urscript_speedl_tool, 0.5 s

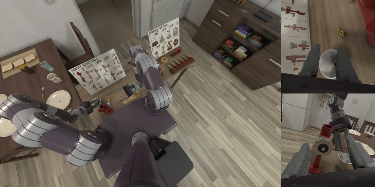R -184 712 244, -82 1 -57, -50 -46 73, 70. L -382 786 222, 38 66 65, 19 64 -75, 32. Base. Camera 911, 0 93 36, 100 0 0

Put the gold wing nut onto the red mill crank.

speedl(in_tool([0.000, 0.000, -0.001, 0.00, 0.00, 0.00]), a=5) # right
rq_move(64) # right
speedl(in_tool([-0.004, -0.018, 0.076, -0.52, -0.66, -0.66]), a=5) # left
rq_move(168) # left
set_base([0.000, 0.000, 0.000])
